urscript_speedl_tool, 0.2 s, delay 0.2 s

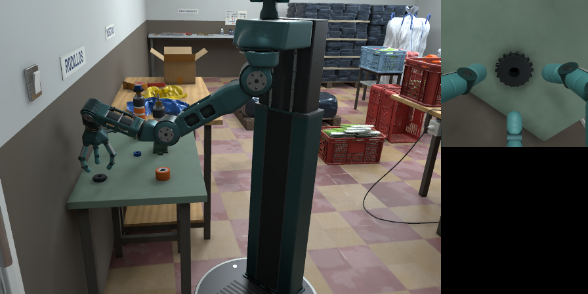R -451 573 1282, 0 100 0, 36 0 -93, 67, tips 0 -42 153, 36 21 153, -36 21 153. Base. Camera 636, 1 36 93, 100 -2 0

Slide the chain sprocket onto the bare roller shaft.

speedl(in_tool([0.000, 0.001, 0.080, 0.00, 0.00, 0.00]), a=5)
rq_move(140)
set_thumb([0.000, 0.000, 0.000])
set_index([0.000, 0.000, 0.000])
set_middle([0.000, 0.000, 0.000])
set_base([0.000, 0.000, 0.00])
